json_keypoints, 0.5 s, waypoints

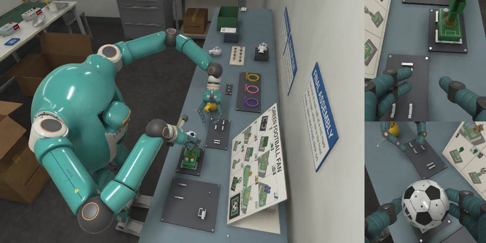R 459 -20 182, 30 56 -77, 88 -47 0, 55, tips 0 -37 145, 12 34 147, -12 36 147. L 518 168 107, 1 -58 -82, -100 -1 0, 37, tips 0 28 145, 12 -26 147, -12 -27 147. Base. Camera 618 -634 936, -20 67 -72, 97 23 -6
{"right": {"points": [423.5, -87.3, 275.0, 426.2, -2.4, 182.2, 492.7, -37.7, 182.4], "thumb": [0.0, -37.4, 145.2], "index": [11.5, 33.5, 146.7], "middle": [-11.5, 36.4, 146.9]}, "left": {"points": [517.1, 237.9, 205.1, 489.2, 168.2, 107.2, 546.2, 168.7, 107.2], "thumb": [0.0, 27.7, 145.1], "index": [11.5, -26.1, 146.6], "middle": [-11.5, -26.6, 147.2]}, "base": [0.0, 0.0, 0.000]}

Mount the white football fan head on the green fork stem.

{"right": {"points": [419.0, -74.8, 264.8, 428.1, 6.9, 172.2, 481.6, -21.5, 172.3], "thumb": [0.0, -24.2, 142.8], "index": [11.5, 22.9, 145.2], "middle": [-11.5, 25.6, 145.6]}, "left": {"points": [517.0, 237.8, 205.2, 489.2, 168.1, 107.3, 546.1, 168.6, 107.3], "index": [11.5, -26.2, 146.5], "middle": [-11.5, -26.3, 147.1]}, "base": [-0.1, 0.0, 0.000]}
